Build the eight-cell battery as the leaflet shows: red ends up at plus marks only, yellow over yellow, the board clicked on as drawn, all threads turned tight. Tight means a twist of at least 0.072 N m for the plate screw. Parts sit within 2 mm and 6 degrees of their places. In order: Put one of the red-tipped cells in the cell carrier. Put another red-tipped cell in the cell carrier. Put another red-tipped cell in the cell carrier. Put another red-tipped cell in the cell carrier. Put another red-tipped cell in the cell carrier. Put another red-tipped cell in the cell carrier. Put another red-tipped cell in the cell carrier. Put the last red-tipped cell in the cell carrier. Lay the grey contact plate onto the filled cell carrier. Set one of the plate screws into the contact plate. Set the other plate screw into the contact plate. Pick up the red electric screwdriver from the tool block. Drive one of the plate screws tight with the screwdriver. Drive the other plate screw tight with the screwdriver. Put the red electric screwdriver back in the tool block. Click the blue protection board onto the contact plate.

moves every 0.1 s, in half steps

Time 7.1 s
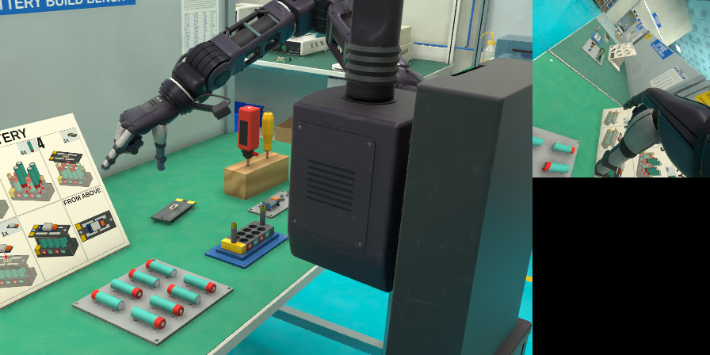C521 R450584479472596502424479439060t513489603i513589604m505537564r491534559l482532553e529523530

Rt500502501i500498501r500500496l500501495
R500506500503498499500t500512501i500489501m500500499
R500518506503496497500
R498536518504490495500t500513500i500487500
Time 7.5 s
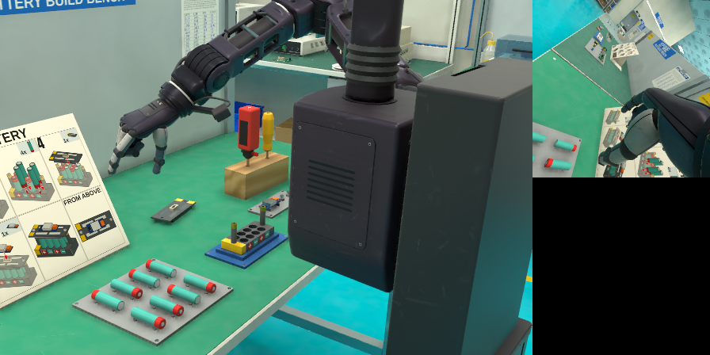C521 R450587480474596502425481437044t513500605i513578605m505537562r491533556l482533550e529523530

R497554528506484494500t500510500i500488500
R495570539509480492500t500512500i500487500
R495582547512476489500t500513500i500487500
R494588549512474489500t500510500i500495500
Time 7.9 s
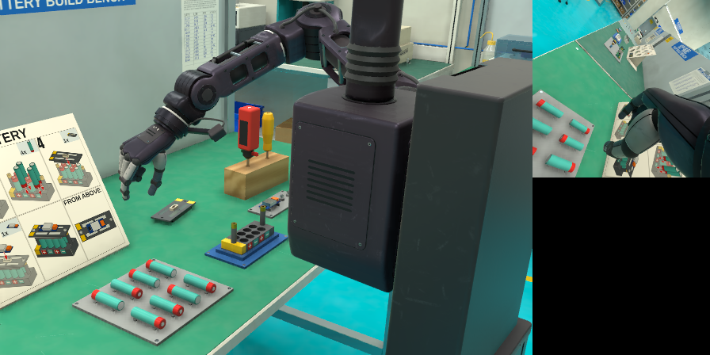C521 R449602489480598505434490425023t513514605i513563605m505537562r491533556l482533550e527536535

R495588547512476489500t500507500i500495500
R496588549510478491500t500504499i500492499
R497582547509482492500t500499500i500499500e493570508
R497576546506488496500t501510498i501490498r500500499e495554503
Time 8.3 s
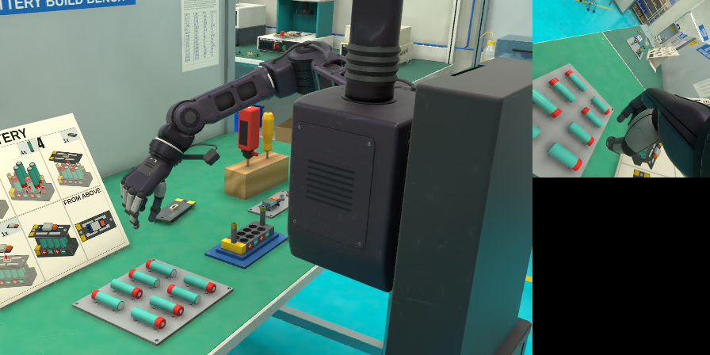C521 R449620500485599508445499416016t513518604i513558605m505537562r491533556l482533550e525554538

R496570543505494497500t500500501i500502500r500501500
R497560539t500499500
R499550534i499505501
R498538525
